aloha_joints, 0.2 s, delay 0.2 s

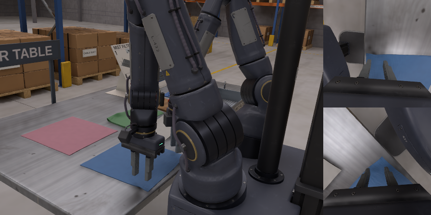R joints -39 35 -8 133 -29 26 10, 279 -64 38, 0 0 -100, -76 65 0, 39. L joints -25 26 -9 142 -42 24 -33, 268 143 38, 0 0 -100, 100 0 0, 33. Torso joints 540. Base. Camera -159 743 491, 50 -80 -33, -84 -54 5
[-0.429, 0.456, -0.149, 2.470, -0.726, 0.417, -0.582, 0.30, -0.674, 0.610, -0.135, 2.327, -0.515, 0.449, 0.182, 0.36, 0.540, 0.000, 0.000, 0.000]

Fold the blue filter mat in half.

[-0.360, 0.397, -0.058, 2.369, -0.600, 0.575, -0.724, 0.42, -0.580, 0.548, -0.026, 2.253, -0.519, 0.594, -0.067, 0.42, 0.540, 0.000, 0.000, 0.000]
